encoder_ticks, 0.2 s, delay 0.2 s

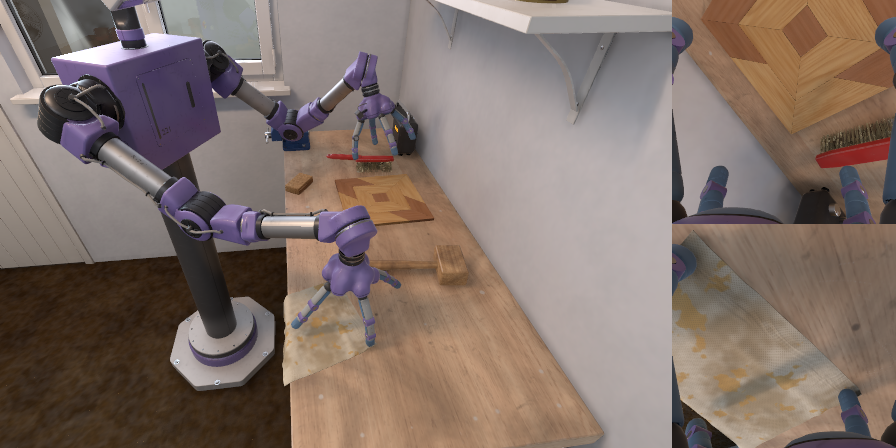R joints 48 -4 56 46 -132 93, 733 -219 17, 0 0 -100, 74 -68 0, 194, tips 0 -107 178, 146 0 157, 0 107 178, -146 0 157. L joints 33 28 103 97 -148 106, 646 379 189, 36 -10 -93, -78 -59 -23, 195, tips 0 110 179, 110 0 179, 0 -110 179, -110 0 179. Camera 906 -767 754, -28 73 -63, 93 37 1
2599,2007,2689,2572,544,3108,194,0,-107,178,146,0,157,0,107,178,-146,0,157,2425,2364,3220,3146,359,3249,195,0,110,179,110,0,179,0,-110,179,-110,0,179

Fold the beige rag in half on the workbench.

2609,2006,2717,2619,476,3155,193,0,-106,179,146,0,157,0,105,179,-145,0,158,2425,2364,3220,3146,359,3250,195,0,110,179,110,0,179,0,-110,179,-110,0,179
